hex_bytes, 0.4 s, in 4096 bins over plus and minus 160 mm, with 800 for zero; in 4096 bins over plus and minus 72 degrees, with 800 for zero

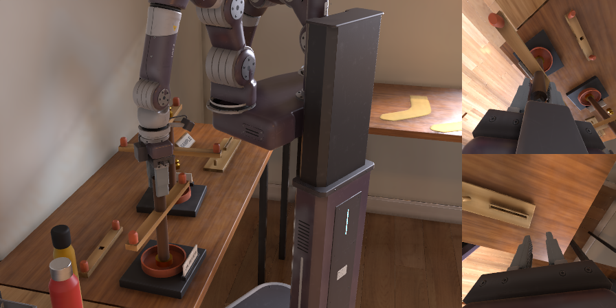R 24 753 1923, 0 100 1, -23 -1 97, 30. L -172 613 1114, 0 100 0, -47 0 88, 38. Base. Camera 856, 0 43 90, 100 1 0

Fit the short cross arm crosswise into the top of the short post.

800800800800800800AF17FC80578A800800800989800800800
